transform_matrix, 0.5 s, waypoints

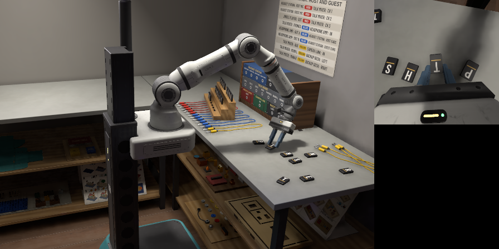R 544 -156 32, -53 -20 -83, -34 94 0, 31. Base. Camera -491 -1542 796, 36 85 -38, 92 -38 3
matrix: -0.776 -0.345 -0.528 0.544 -0.283 0.939 -0.197 -0.156 0.563 -0.004 -0.826 0.032; gripper: 0.031
base: 0.000 0.000 0.000

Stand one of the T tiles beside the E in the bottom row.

matrix: -0.969 -0.136 -0.207 0.570 -0.039 0.910 -0.412 0.025 0.245 -0.391 -0.887 0.120; gripper: 0.022
